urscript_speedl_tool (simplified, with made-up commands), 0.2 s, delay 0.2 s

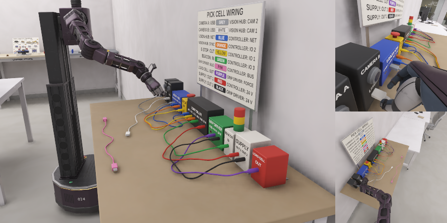R -31 356 1430, 52 83 17, 32 0 -95, 12, tips 12 22 104, 13 56 105, 5 36 61, -8 34 53, -18 33 48. Base. Camera 417, -1 30 95, 100 2 0

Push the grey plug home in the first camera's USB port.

speedl(in_tool([-0.002, -0.003, -0.038, 0.00, 0.00, 0.00]), a=5)
rq_move(218)
set_thumb([0.000, 0.000, 0.000])
set_index([-0.005, 0.000, 0.000])
set_middle([0.000, 0.000, 0.000])
set_ring([0.000, 0.000, 0.000])
set_little([0.000, 0.000, 0.000])
set_base([0.000, 0.000, 0.00])
